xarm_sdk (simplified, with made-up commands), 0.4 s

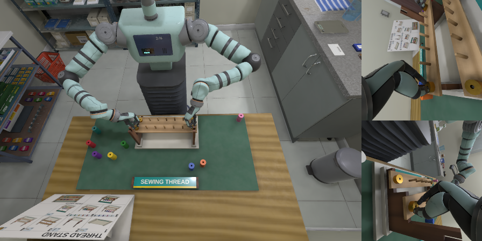R 444 -109 143, 34 25 -91, -53 85 3, 2, tips 11 29 104, 13 50 105, 5 37 62. L 444 197 144, 35 25 -91, -65 76 -4, 0, tips 10 -30 104, 13 -49 105, 6 -36 62. Base. Camera 830 178 913, -48 -5 -88, -1 100 -5
right.set_servo_cartesian([443.8, -108.7, 142.8, 178.0, 24.8, -148.9])
right.set_gripper_position(21)
right.move_thumb(10.9, 28.7, 104.3)
right.move_index(13.3, 49.6, 105.1)
right.move_middle(5.5, 37.0, 62.0)
left.set_servo_cartesian([443.8, 197.0, 144.1, -177.2, 25.0, -138.0])
left.set_gripper_position(0)
left.move_thumb(10.1, -30.2, 103.6)
left.move_index(13.2, -49.3, 105.4)
left.move_middle(5.6, -36.2, 62.3)
base.move(0.0, 0.0, 0.0)

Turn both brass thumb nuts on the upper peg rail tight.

right.set_servo_cartesian([442.3, -106.7, 138.7, 177.7, 24.8, -193.4])
right.set_gripper_position(23)
right.move_thumb(14.1, 29.3, 104.2)
right.move_index(12.6, 50.0, 106.0)
right.move_middle(5.4, 36.2, 61.3)
left.set_servo_cartesian([444.9, 201.0, 138.8, -177.1, 24.5, -174.0])
left.set_gripper_position(23)
left.move_thumb(17.2, -27.7, 105.7)
left.move_index(13.3, -49.8, 105.3)
